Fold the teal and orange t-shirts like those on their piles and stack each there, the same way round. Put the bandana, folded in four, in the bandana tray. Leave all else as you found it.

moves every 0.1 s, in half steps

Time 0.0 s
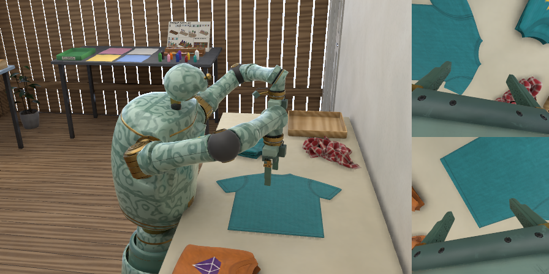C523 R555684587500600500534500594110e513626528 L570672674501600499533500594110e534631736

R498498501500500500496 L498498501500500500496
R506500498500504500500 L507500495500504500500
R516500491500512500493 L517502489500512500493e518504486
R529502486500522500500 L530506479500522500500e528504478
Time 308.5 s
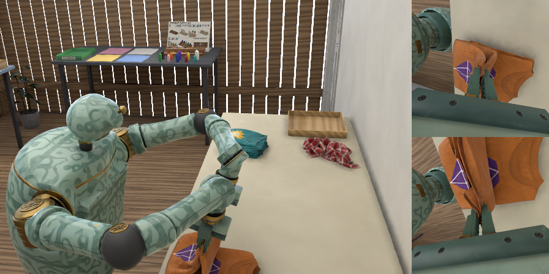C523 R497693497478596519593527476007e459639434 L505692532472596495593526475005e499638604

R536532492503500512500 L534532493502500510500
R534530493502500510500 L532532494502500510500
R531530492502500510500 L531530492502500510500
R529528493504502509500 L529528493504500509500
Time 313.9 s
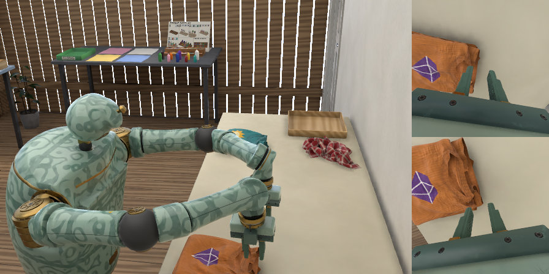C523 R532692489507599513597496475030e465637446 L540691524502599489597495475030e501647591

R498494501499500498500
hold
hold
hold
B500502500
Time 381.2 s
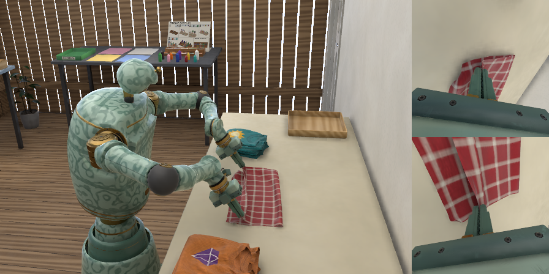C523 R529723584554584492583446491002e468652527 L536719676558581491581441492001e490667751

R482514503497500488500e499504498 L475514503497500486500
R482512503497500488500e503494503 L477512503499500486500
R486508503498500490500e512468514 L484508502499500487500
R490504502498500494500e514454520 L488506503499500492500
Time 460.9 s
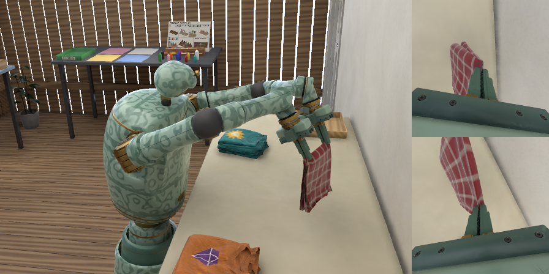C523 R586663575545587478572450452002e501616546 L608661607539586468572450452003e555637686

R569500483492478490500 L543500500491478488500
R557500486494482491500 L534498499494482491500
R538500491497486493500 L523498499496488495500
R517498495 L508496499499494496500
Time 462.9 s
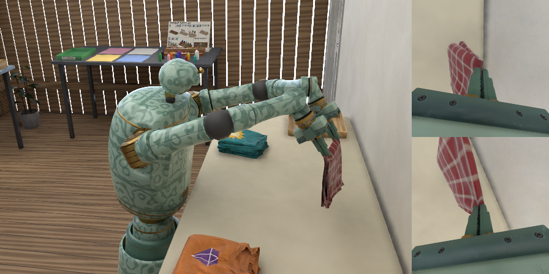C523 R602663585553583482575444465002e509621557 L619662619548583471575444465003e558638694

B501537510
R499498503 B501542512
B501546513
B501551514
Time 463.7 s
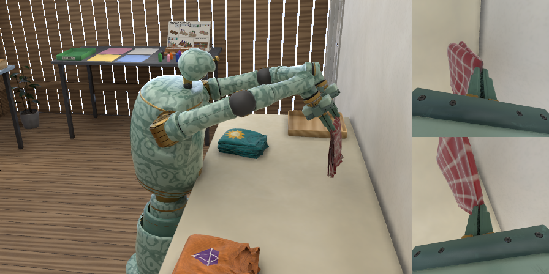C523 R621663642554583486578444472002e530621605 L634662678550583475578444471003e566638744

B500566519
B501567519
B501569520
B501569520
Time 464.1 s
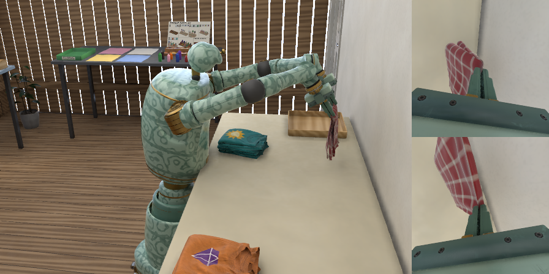C523 R630663681555583490580444477002e542621638 L642662717552583478579444476003e570638779

B501568519
B501567519
B501567519
B501564518
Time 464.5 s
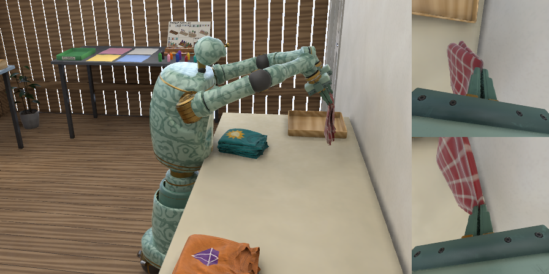C523 R637663720555583493581444481002e551621672 L647662757553583481581444481003e571638815

B500562518
B500559517
B501555516
B501552515
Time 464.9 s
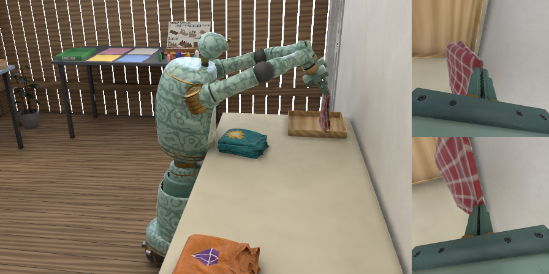C523 R641663754556583495582444485002e558621702 L649661791554583484582444485003e571638846

B501547514
B501543512
B501538510
B501532509
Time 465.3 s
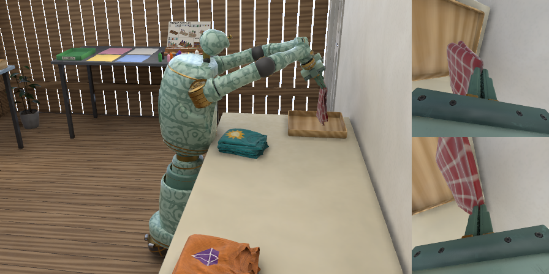C523 R644663778556583497582444488002e562621724 L650662815554583485582444488003e570638869

B500526508
B500520506
B500515504
B500509502
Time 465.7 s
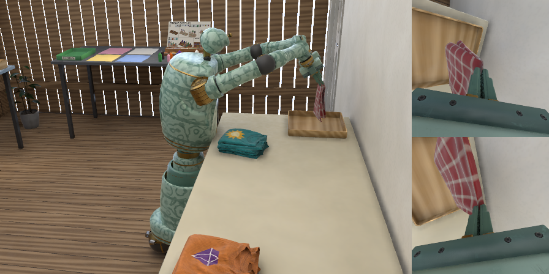C523 R644663789556583498582444489002e564621735 L649662826554583486582444489003e568638880

hold
hold
hold
hold
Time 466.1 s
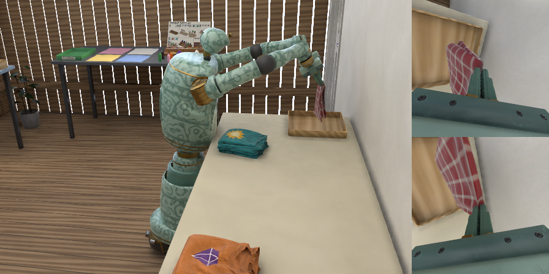C523 R644663789556583498582444489002e564621736 L649662826554583487582444489003e568638881

hold
hold
hold
hold
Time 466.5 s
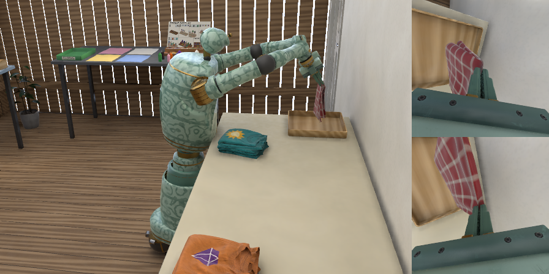C523 R644663789556583498582444489002e564621736 L649662826554583487582444489003e568638881

hold
hold
hold
hold
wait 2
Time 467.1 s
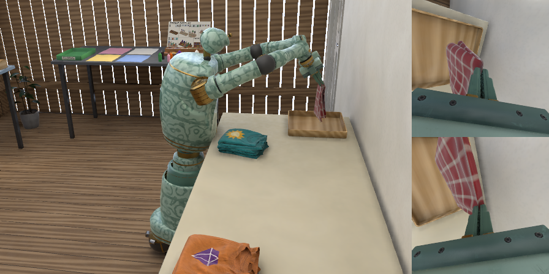C523 R644663789556583498582444489002e564621736 L649662826554583487582444489003e568638881

R516500496499500496500 L516500496499500498500
R536500492498500494500 L536502492498500494500
R552504490498500490500 L552508490498500490500
R558508490497500488500 L560512489497498488500
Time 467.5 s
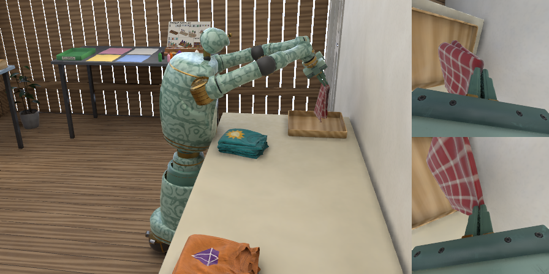C523 R651664787559581498580441490002e565624740 L656662825557581486580441489003e570639876

R556512490497500488500 L558514490497498488500
R550516491497498488500 L552518490497500488500
R543522494497498488500 L543524494498500490500
R536528494498500490500 L536528494498500490500
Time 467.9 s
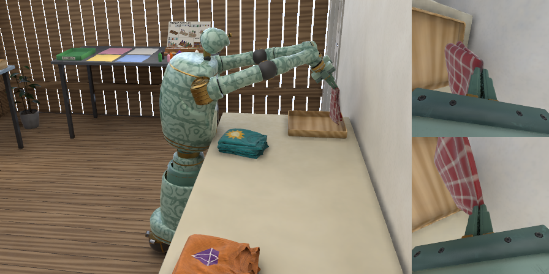C523 R662668786565576497576435491002e567631745 L668667823563576484576436491003e572643866

R528530495499500492500 L528530495499500492500
R520528496500500494500 L520528496
R513526499 L512526497499500496500
R504526500499500498500 L504526499
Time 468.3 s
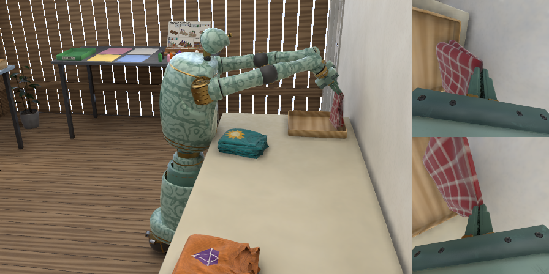C523 R667674785568573496573432491002e569636748 L673673822566574484574433491003e573646862

R488526503 L486528503
R469530504 L468530506501500502500
R457530506501500502500 L458530508e497512557
R455532505500500504500 L455532507501500504500
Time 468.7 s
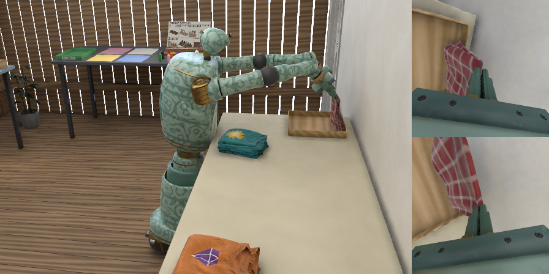C523 R662681786568573496573432491002e569636741 L668680823566574484574433491003e572650872

R457534506500500504500 L455534507
R459538506501500504500 L457538506500500504500
R459538506501500504500 L459538506
R459538506500500504500 L459538506501500504500
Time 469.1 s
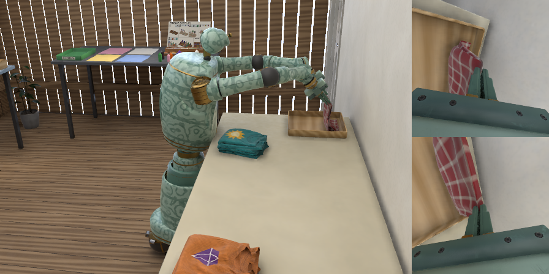C523 R653689787566575497574434491002e569636736 L659688825564575484575434491003e570654881

R461538505500500504500 L460538507501500504500
R462538507500500504500 L462538507500500504500
R462538507501500504500 L462538507500500504500
R461538505501500504500 L462538507501500504500
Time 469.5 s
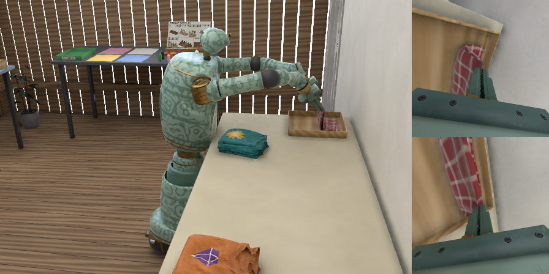C523 R645698788564577497576436491002e569637733 L651697826562577485577436491003e567657888

R461540505500500504500 L461538505501500504500
R463540504500500504500 L461538505500500504500
R462538507500500504500 L460538507500500504500
R462538507501500504500 L460538507502500506500e490508519
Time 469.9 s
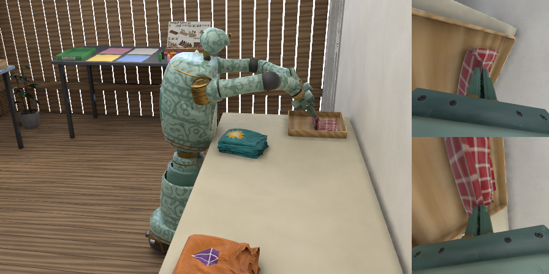C523 R637706790562579497578438491002e569639731 L642705827560579485578439491003e565661893

R462538507501500504500 L462538507e491506516
R463538504500500504500 L463536504501500504500e491512516
R469530504 L469530504500500504500
R480518504501500502500 L478520504
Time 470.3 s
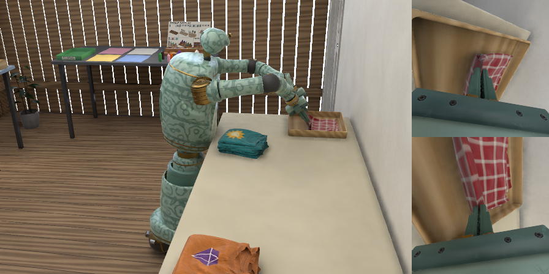C523 R629714791560580497580440490002e570642731 L635713828558580486580441490003e563664896

R490508502501500502500 L488508503
R496502500
hold
hold
hold
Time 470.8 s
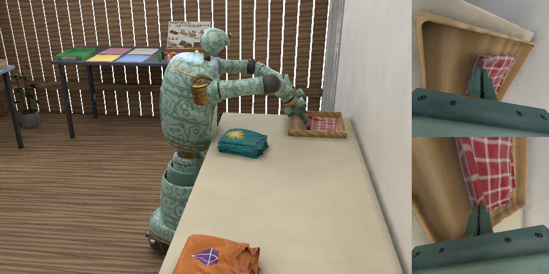C523 R628716791559581498580441490002e570642731 L634714828557581485580441490003e563664897

hold
hold
R498498501 L501498502
hold
hold
R500498500
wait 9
R492502501501500502500 L492502501501500502500
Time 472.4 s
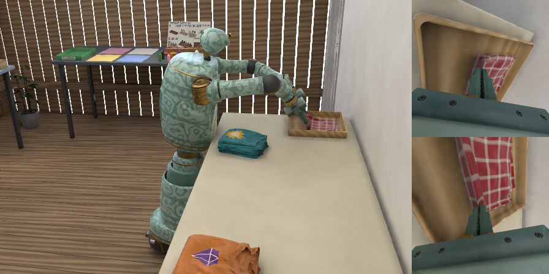C523 R628715791559581498580441490002e570642731 L634714829557581485580441490003e563664897

R486506501 L486506501501500504500
R481512501500500504500 L480510504502500506500
R477516503501500508500 L475514503503500507500
R475518503501500508500 L474516504501500508500
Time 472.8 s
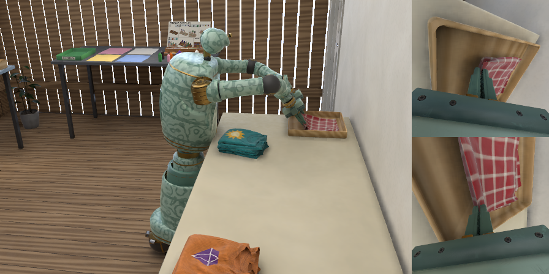C523 R624718792556583498582444490002e570643730 L630717829554583487583445489003e562664898

R475518503501500508500 L474518504501500508500
R475520503502498510500 L476520505502500510500
R477520503503500512500 L478520504503500512500
R484516502501500508500 L482516503504500509500
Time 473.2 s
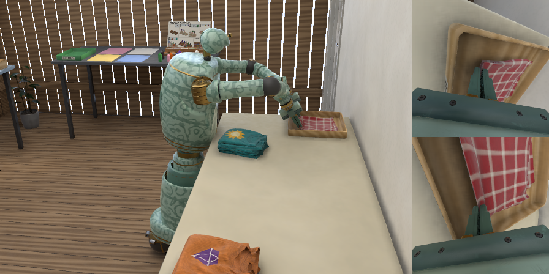C523 R619722792550587500586450489002e570645730 L625721830548587487587451489003e561665899

R487512501500500506500 L487510501502500506500
L494504500
hold
hold
L498500501
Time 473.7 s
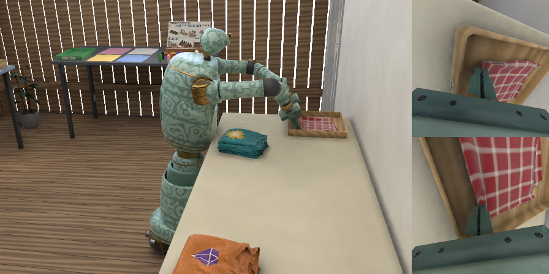C523 R618724792548588500587453489002e570646730 L623723830545588488588453489003e562665899

R498498501500500500510 L500500500500500500508
R500498500500500500509 L500498500
R502498499500500500506 L502496499500500500507
R504496499 L504496499
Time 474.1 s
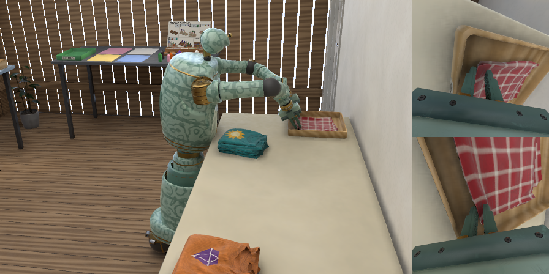C523 R618724792548588500587453489018e570646730 L624723830545588488588453489018e562665899

R504494500 L506496498
R506494500 L506494500
R502492499 L503492501
R497490499 L496490501
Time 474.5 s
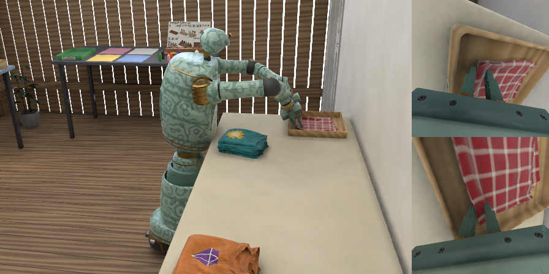C523 R619723792548588500587453489018e570646730 L625722830545588488588453489018e562665898

R489482500 L488482503
R485472500 L484472504
R481462501500500500505 L482462503500500500505
R479456502 L480454504
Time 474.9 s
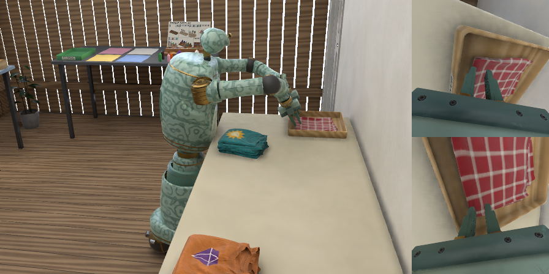C523 R617717792548588500587452489024e570642728 L622716831545588488588453489020e561662900

R477448503500500500504 L478446504500500500507
R475438503 L477438503
R474432504500500500507 L475432503501500502507
R469430504 L472430505
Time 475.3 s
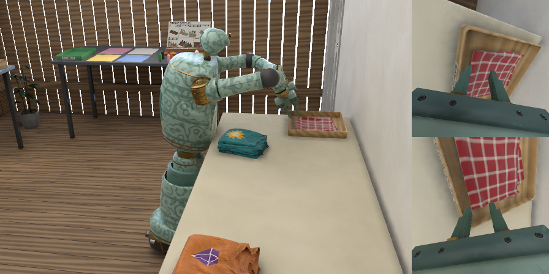C523 R612705793548588500587452489035e567633726 L617703832545588488588453489034e560655903

R467428503498500501510 L471428507500500500510
R464426501 L467428509
R460422501500500500511 L463424510500500500511
R457418500 L460422514
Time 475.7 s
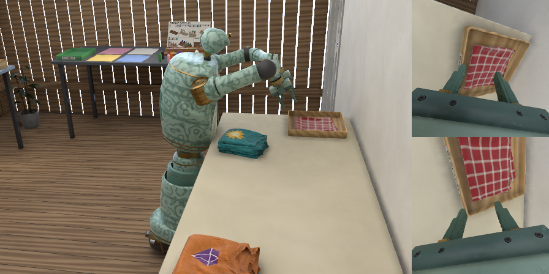C523 R604688793548588500587452489056e563623724 L610688833546588488588453489055e557646907

R459426499500500500504 L464430512503500501504
R468444500 L471446509
R480468499 L483468505
R491486499 L493486503
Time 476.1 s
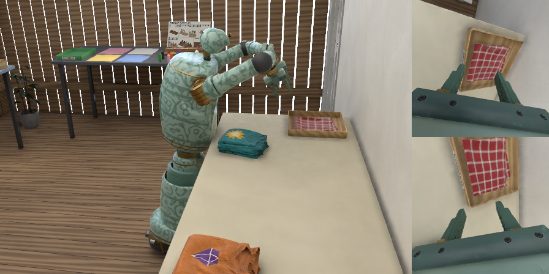C523 R597676793548588500587452489060e559615723 L604676835546588488588453488059e554638909

hold
hold
hold
hold
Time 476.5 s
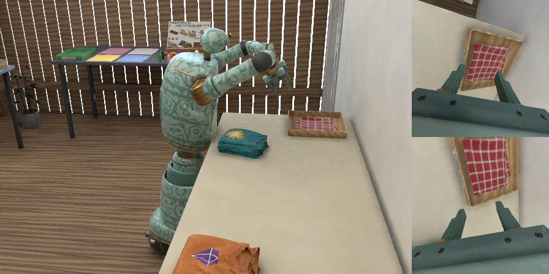C523 R597676793548588500587452489060e559615723 L604676836545588489588454488059e553638909

hold
hold
hold
hold
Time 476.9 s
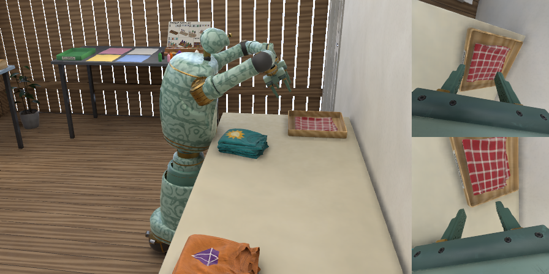C523 R597676793548588500587452489060e559615723 L604676836545588489588454488059e553638909

done
